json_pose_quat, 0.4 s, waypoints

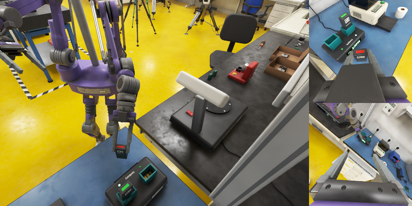R 394 -40 275, 47 78 -42, 86 -29 42, 80. L 617 318 93, 77 -6 -63, -7 -100 1, 39. Camera 926 424 633, -72 2 -70, -1 100 4
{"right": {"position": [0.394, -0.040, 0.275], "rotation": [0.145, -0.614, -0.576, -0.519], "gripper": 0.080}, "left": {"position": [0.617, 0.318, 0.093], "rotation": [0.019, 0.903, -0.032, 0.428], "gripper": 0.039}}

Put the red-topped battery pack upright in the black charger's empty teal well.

{"left": {"position": [0.652, 0.363, 0.145], "rotation": [-0.075, 0.889, 0.161, 0.423], "gripper": 0.029}}
